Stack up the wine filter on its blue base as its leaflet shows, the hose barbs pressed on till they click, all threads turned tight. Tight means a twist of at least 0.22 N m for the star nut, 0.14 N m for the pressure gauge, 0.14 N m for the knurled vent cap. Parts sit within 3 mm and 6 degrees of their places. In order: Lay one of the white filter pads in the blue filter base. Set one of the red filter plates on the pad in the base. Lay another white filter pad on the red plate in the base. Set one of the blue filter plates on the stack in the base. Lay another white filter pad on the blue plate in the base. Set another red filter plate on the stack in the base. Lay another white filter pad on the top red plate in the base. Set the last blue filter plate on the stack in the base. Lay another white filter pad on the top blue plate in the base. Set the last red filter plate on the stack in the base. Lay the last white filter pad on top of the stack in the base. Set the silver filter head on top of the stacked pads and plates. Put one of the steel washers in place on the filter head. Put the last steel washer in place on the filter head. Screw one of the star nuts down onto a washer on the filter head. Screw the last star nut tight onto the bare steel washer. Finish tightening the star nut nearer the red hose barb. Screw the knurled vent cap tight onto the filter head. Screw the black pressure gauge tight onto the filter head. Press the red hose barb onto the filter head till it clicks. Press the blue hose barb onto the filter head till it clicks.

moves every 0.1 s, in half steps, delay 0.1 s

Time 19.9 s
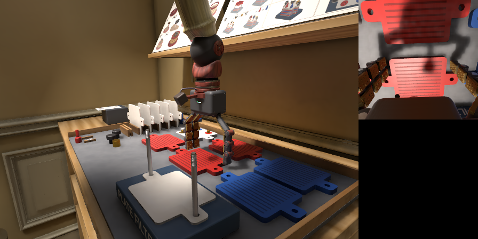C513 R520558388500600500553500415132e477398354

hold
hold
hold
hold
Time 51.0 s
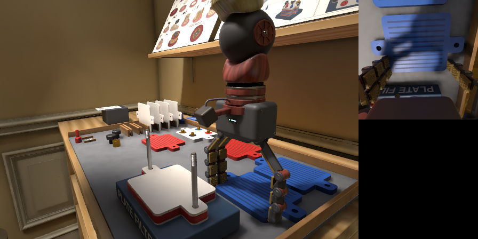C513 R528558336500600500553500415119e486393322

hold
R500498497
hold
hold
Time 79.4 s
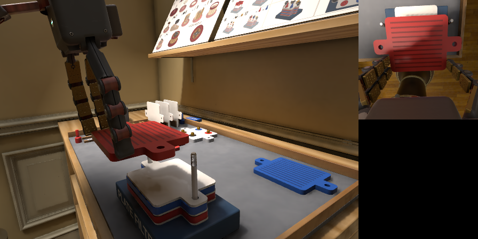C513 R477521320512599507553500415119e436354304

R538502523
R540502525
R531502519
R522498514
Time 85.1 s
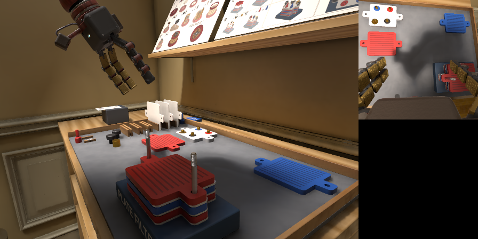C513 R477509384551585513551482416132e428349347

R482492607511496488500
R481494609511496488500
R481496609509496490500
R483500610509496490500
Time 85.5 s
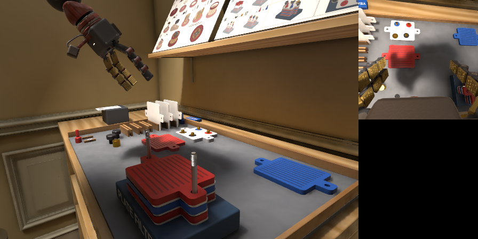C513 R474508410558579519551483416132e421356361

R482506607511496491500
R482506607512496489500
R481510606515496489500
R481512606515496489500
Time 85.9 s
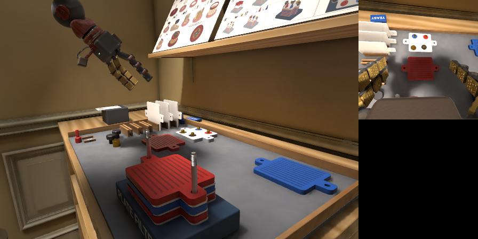C513 R471510433564573526552485416132e416365372

R482518605515496489500
R484524603518496489500
R483536600521496489500
R484542593522496487500
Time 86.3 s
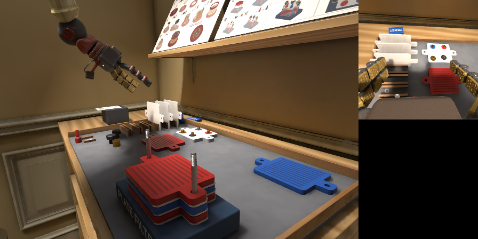C513 R468516455569564534552490415132e411379382

R486552579523496489500
R489560557523496489500
R492554536519498490500
R496540520515498492500
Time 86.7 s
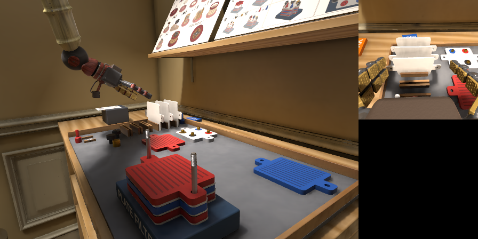C513 R466527468573554542552497414132e409394388

R499516510
hold
hold
R500498494
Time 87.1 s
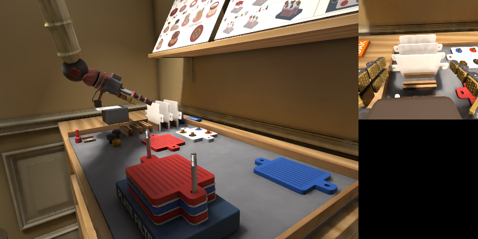C513 R465530471574550545552499415132e408402391

hold
hold
R513508506
R526518515501498501500
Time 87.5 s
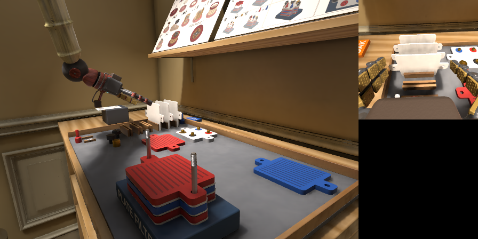C513 R466531471574550545552499415132e408403391

R531522517
R526514515
R519510512
R516506509
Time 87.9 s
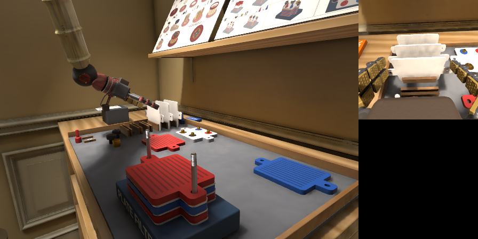C513 R472536474573550546553500415132e412408392

R511504502
R504498498
hold
R497496497500500500483
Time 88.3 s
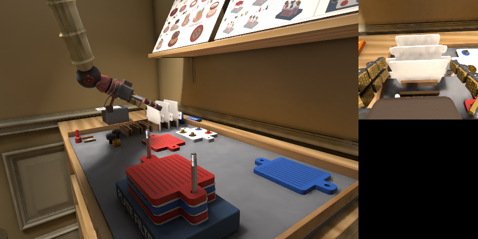C513 R474537475573550546553500415132e414410392

hold
hold
hold
hold
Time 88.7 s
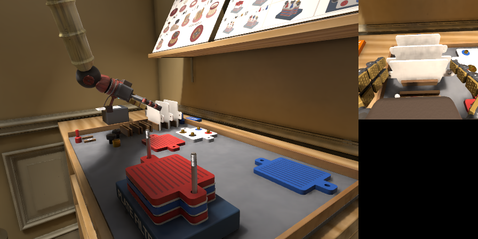C513 R474537476573550546553500415131e413410392

hold
hold
hold
hold
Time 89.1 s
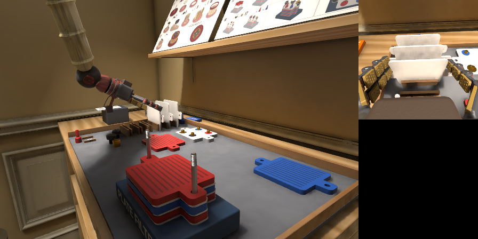C513 R474537475573550546553500415119e414410392

hold
R500484497
R500472497
R500458497
R499456489
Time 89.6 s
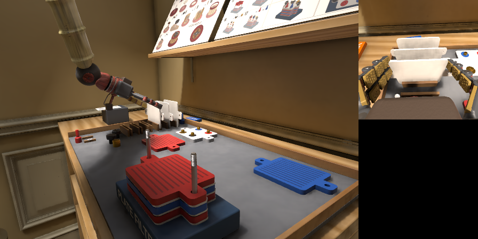C513 R474534476573550546553500415119e414408392

R501462453501504501500
R505474413501506501500
R507480389501508501500
R509480385502510504500
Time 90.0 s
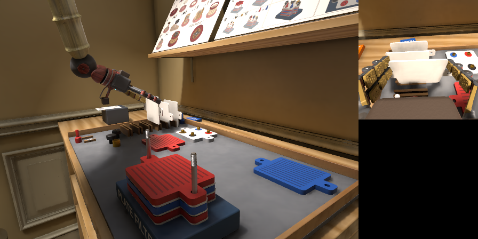C513 R474528464574551545551501414119e414399388

R509480385503512505500
R509482385505514507500
R509484385509516508500
R509484385512518511500
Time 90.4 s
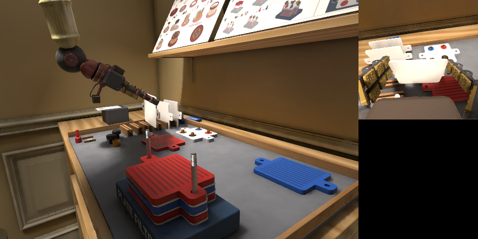C513 R475525441574553541544507411119e416389382

R509484385515522513500
R509484385519526517500
R506486385525528520500
R507488383530532521500
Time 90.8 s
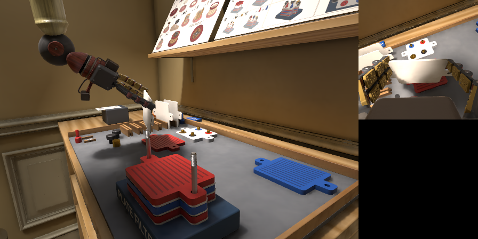C513 R476522418574556536528523407119e418381374

R507488383534536525500
R509488388537540528500
R508490392539542532500
R505492398542544531500
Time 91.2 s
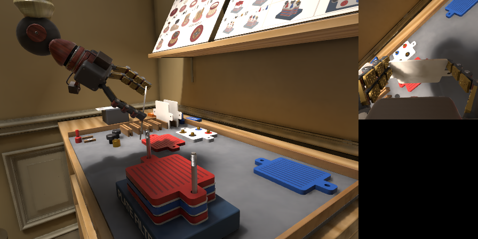C513 R477520395572561533499549413119e423375364

R505492403542546531500
R503492409540546530500
R503492415540546530500
R504494418540546530500
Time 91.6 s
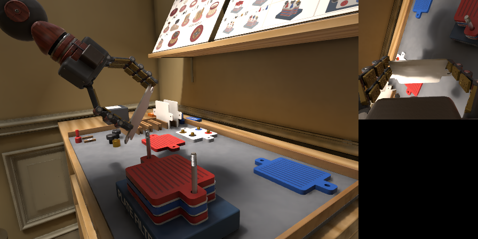C513 R478519376568567529461567437119e428369352

R504496423540548530500
R503496425539548532500
R503496428537550530500
R503494428537550530500
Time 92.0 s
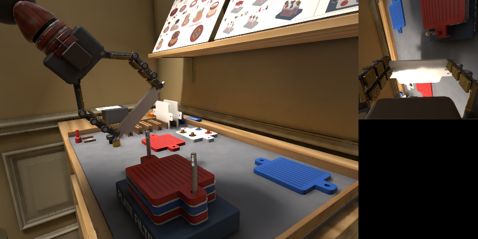C513 R479519360562573528431568476119e432365339

R503496430536550529500
R502496432536550529500
R503496433534552531500
R502496435533554529500
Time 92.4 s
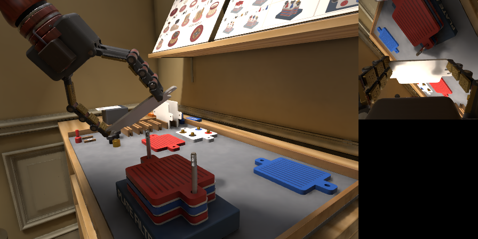C513 R479518346556578526417552520119e435361326

R503496436533554529500
R503496436531554528500e503488439
R503496436530554529500
R501496439529552528500
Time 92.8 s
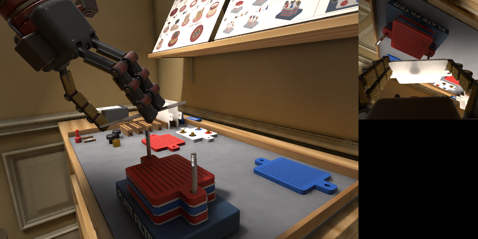C513 R480518333549583526425526560119e437357312

R500496457518536519500
R500500479508518509500
R501502493503508503500
R500500494503506503500
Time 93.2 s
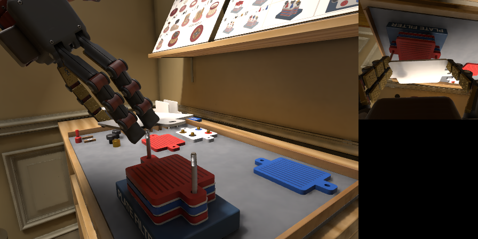C513 R480519326545586525438509578119e439356305

R499498492503506503500
R499498492504506504500
R498500490504506504500
R499500492504506504500
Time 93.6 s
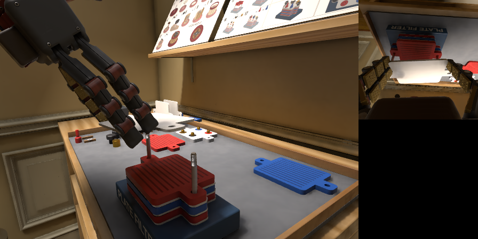C513 R480519325544586526441506581119e440356304

R502498491503506503500
R504498493503506503500
R499498492504508501500
R495506490504508501500
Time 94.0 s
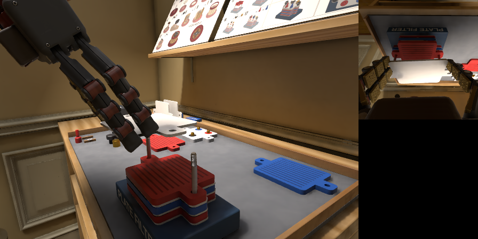C513 R481519324542587526445503583119e453355306

R497520492504504501500
R498530493
R497522495
Re561524522
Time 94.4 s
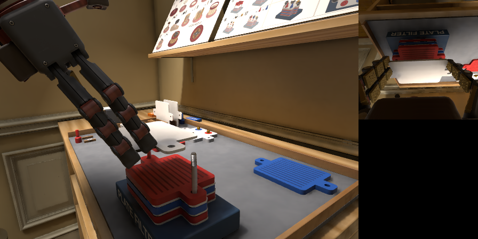C513 R481524322542587526447500585119e468361309

Re554512521
Re554512521
Re554512521
Re554512521
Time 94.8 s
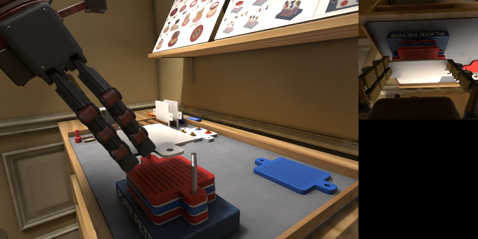C513 R480524322543587526447500585119e469362309

R500498500
R500498500
hold
R499498499
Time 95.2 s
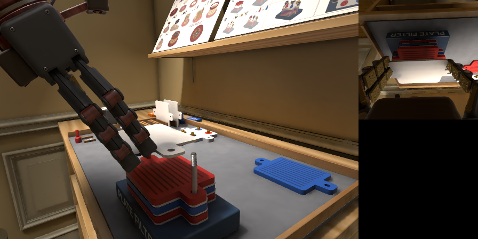C513 R481524323542587526447500585119e469362309

hold
Re557512521
Re557512521
Re557512521
R503496500
R509496505
R512498508
R513502506
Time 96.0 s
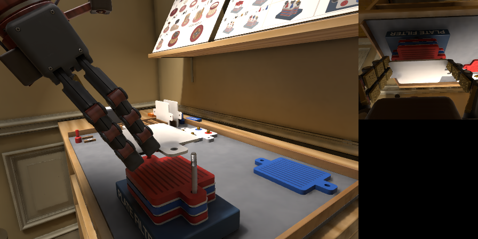C513 R482524324542587526447500585119e470362310

R513502506
R513500506
R509498505
Re558514525
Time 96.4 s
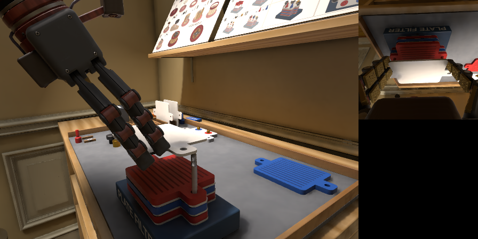C513 R485525325542587526447500585119e473363312

Re551512521
Re549512520
Re549512520
Re549512520
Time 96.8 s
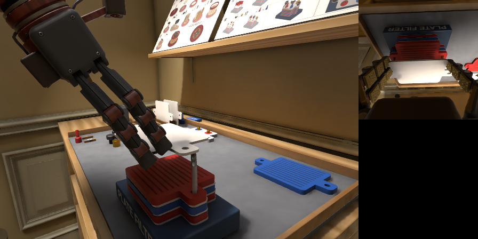C513 R485525325543587526447500585119e475363313

R501498499
Re549512520
Re549512520
Re547512520
